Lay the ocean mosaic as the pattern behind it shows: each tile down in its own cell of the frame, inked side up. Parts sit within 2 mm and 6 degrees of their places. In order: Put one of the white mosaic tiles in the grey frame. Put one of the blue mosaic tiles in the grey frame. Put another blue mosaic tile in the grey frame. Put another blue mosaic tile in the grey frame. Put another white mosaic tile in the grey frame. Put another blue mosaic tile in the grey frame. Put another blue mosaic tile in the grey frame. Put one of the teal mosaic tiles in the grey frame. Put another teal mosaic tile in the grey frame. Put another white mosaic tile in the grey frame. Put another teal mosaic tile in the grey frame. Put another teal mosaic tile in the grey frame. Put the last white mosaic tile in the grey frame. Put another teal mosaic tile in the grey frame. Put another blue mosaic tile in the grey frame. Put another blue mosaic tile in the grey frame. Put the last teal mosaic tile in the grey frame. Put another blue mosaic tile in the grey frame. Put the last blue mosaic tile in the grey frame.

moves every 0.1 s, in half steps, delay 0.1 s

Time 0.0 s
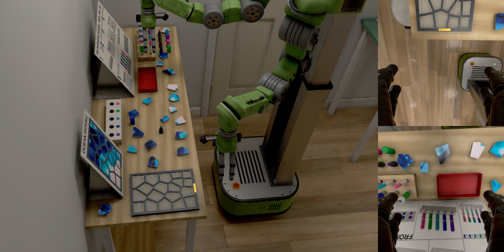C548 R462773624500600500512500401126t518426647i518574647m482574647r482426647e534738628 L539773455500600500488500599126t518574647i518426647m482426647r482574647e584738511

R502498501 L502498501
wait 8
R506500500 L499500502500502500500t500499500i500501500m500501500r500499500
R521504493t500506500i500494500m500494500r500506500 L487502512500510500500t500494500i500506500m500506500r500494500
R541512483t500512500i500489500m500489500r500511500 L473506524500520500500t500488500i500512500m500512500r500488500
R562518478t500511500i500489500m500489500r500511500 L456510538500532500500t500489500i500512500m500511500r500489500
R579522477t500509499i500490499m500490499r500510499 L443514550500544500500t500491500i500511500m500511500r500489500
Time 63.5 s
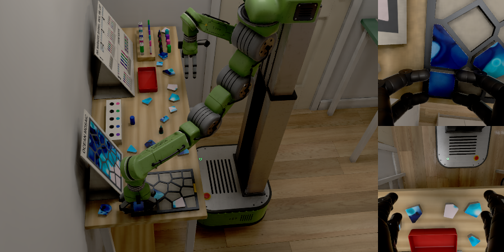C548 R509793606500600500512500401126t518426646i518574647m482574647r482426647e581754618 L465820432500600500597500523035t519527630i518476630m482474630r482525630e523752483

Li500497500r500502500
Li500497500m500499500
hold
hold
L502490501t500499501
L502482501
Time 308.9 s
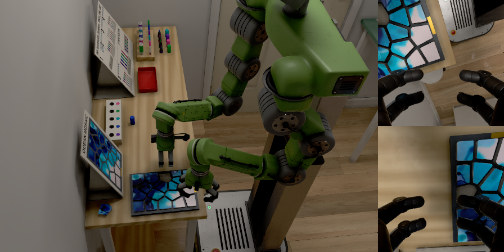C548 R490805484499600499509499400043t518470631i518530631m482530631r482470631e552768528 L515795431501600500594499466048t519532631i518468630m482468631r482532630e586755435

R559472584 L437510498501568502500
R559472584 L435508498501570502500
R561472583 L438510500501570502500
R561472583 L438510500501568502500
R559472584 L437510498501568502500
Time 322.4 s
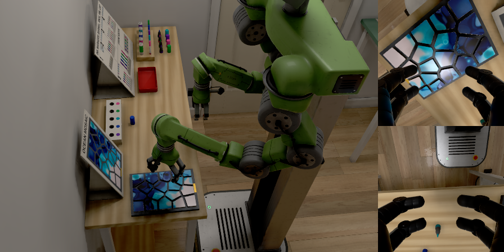C548 R520790527500600500509500400043t518470631i518530631m482530631r482470631e592755537 L492793455499600501412499548074t519545646i518455646m482455646r482545646e565746435

L568446482t500501500r500501501
L566446483
L558454485e545478488
L546462488497500497500e533488491
L533474491
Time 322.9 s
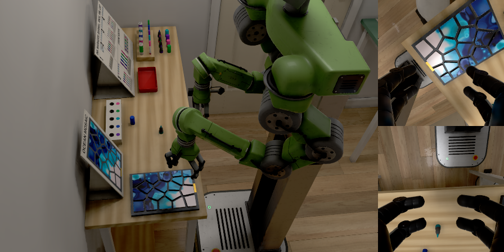C548 R521790527500600500509500400043t518470631i518530631m482530631r482470631e592755537 L508780451499600500412499548075t519545646i518454646m482454646r482546647e579740431

L521482494
L512492497
hold
L502500499
hold
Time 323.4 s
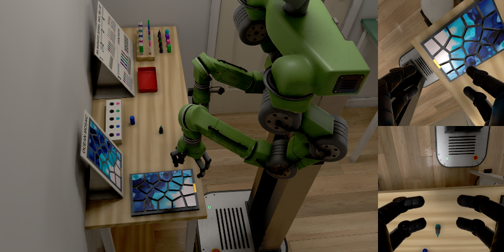C548 R521790527500600500509500400043t518470631i518530631m482530631r482470631e592755537 L511778450500600500412500548075t519545646i518454646m482454646r482546647e581738431

hold
hold
hold
hold
hold
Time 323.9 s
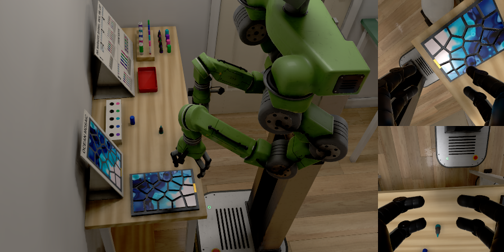C548 R521790527500600500509500400043t518470631i518530631m482530631r482470631e592755537 L511778450500600500412500548075t519545646i518454646m482454646r482546647e581738431

done
